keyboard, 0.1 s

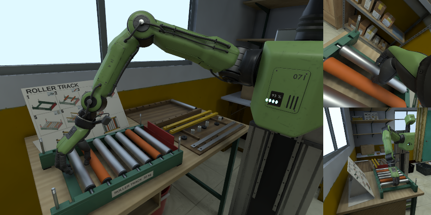R -264 385 462, 9 99 8, -75 12 -65, 36, tips 15 21 124, 21 73 126, 4 72 125, -13 72 121. Base. Camera 445, 1 34 94, 100 -4 0

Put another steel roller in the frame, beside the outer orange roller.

> r5
